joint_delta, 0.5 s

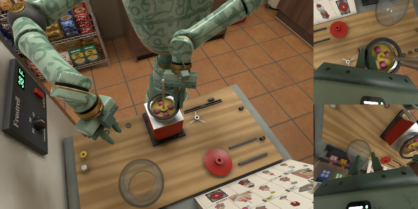R joints 82 63 -84 87 116 -86 4, 510 -381 263, 19 18 -96, -70 72 0, 31. L joints 97 -10 -119 87 77 -64 -80, 448 -137 206, 49 -22 -84, -51 -86 -7, 8. Torso joints 504. Base. Camera 787 -321 792, -53 16 -84, 34 94 -4

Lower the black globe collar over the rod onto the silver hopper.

R496500499499497506496500 L452520511495448500506492 T503
